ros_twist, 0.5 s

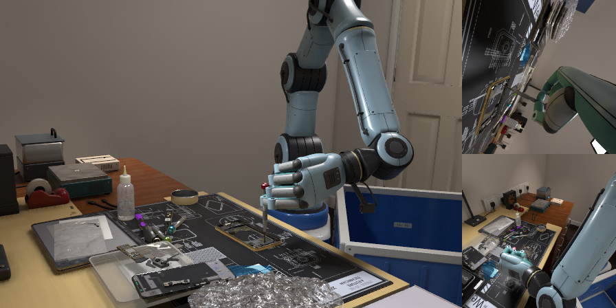R 290 502 103, 94 -22 -26, 21 98 -4, 0, tips 21 45 128, 22 65 130, 8 53 75, -12 51 66, -26 49 60. Camera 180 1314 361, 21 -96 -21, -98 -21 2

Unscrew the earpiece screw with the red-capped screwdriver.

twist: {linear: {x: 0.002, y: -0.001, z: -0.004}, angular: {x: 0.00, y: 0.00, z: 0.00}}
gripper: {position: 0.000}
thumb: {thumb_x: 0.000, thumb_y: 0.000, thumb_z: 0.000}
index: {index_x: 0.000, index_y: 0.000, index_z: 0.000}
middle: {middle_x: 0.000, middle_y: 0.000, middle_z: 0.000}
ring: {ring_x: 0.000, ring_y: 0.000, ring_z: 0.000}
little: {little_x: 0.000, little_y: 0.000, little_z: 0.000}
